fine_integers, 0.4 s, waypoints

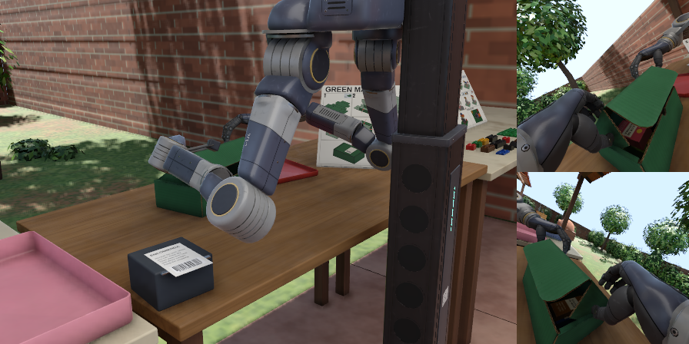R 483 -125 916, 27 56 -78, 65 50 58, 40, tips 14 18 124, 21 73 125, 4 72 125, -12 69 122, -28 70 109. L 479 108 909, 32 -56 -76, -61 50 -62, 40, tips 14 -18 124, 21 -75 126, 4 -71 125, -13 -67 122, -27 -69 109. Base. Camera -388 1049 1255, 54 -80 -28, -83 -55 -3
48287,-12497,91631,11823,26916,10245,3977,1430,1796,12417,2138,7320,12531,402,7225,12465,-1216,6851,12195,-2751,7049,10945,47903,10834,90864,-11201,26499,-10447,3974,1393,-1845,12408,2132,-7533,12567,403,-7104,12497,-1251,-6716,12169,-2699,-6933,10887,0,0,0

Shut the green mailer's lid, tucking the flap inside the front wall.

44143,-12762,96013,16912,27247,6992,5814,1473,931,12418,2138,8332,12532,402,8339,12465,-1220,8339,12203,-2751,8655,10945,47928,11096,90821,-11155,26461,-10458,4712,1392,-1490,12408,2132,-7789,12567,403,-7504,12497,-1252,-7169,12170,-2695,-7383,10887,-7,4,-1
